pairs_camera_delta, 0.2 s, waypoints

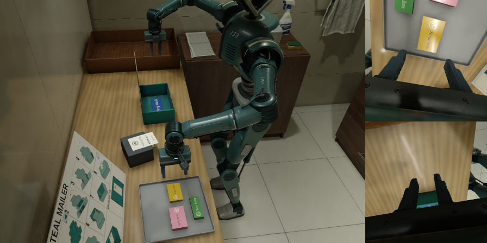R -148 -384 1663, -1 76 65, 98 -12 16, 30. L -30 194 1128, -1 75 66, -98 11 -15, 72. Base. Camera 986, 1 -75 -66

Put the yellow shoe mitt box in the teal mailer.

R: position x=+0 y=+0 z=+0 | L: position x=+0 y=+22 z=-15 rotation rx=-0.3 ry=+0.1 rz=+0.2 | base forward=+0 left=+0 turn_left=+0.0
